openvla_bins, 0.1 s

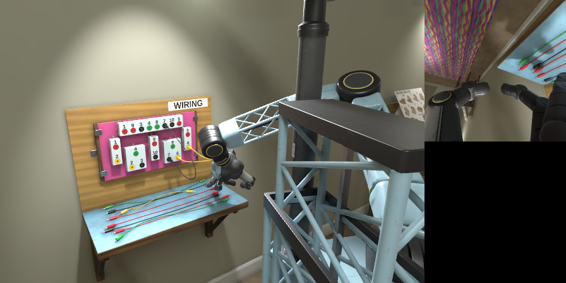R 103 170 1118, 38 61 70, -84 -9 53, 21, tips 0 -23 158, 30 123 158, 0 21 160, -30 125 156. Base. Camera 1342, -1 -96 -29

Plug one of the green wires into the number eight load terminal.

129 133 133 131 138 137 35 128 128 128 128 128 128 128 128 128 128 128 128 128 128 128
